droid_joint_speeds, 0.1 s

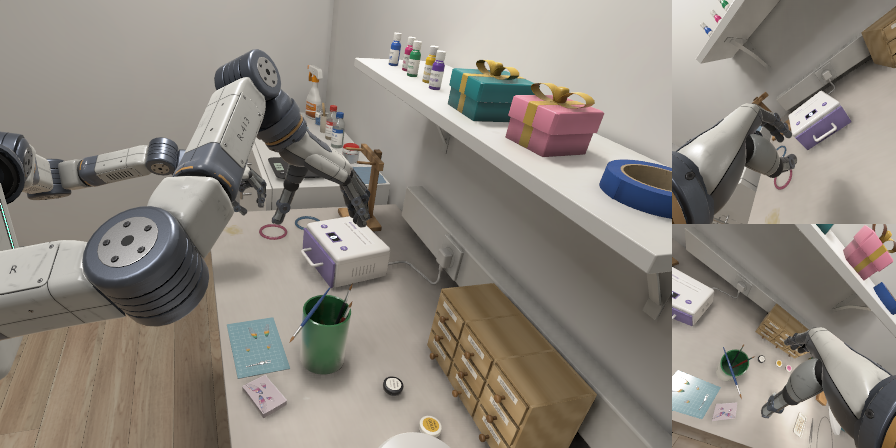R joints 105 18 -72 81 67 -97 58, 525 -26 359, 0 0 -100, 100 0 0, 96, tips 15 -12 123, 21 106 124, 4 106 125, -13 107 122, -28 104 102. L joints -9 57 14 123 31 -54 34, 476 349 182, 45 7 -89, -88 -11 -46, 26, tips 15 -25 125, 24 -66 126, 6 -67 125, -10 -40 67, -21 -39 60. Torso joints 521. Camera 352 -606 689, 29 82 -49, 96 -28 10

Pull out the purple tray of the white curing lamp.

[0.00, 0.00, 0.00, 0.00, 0.00, 0.00, 0.00, 0.00, 0.000, 0.000, 0.000, 0.000, 0.000, 0.000, 0.000, 0.000, 0.000, 0.000, 0.000, 0.000, 0.000, 0.000, 0.000, 0.42, -1.03, -0.71, -0.60, -1.46, 0.74, 0.09, 0.78, 0.000, 0.000, 0.000, 0.000, 0.000, 0.000, 0.000, 0.000, 0.000, 0.000, 0.000, 0.000, 0.000, 0.000, 0.000, 0.000]
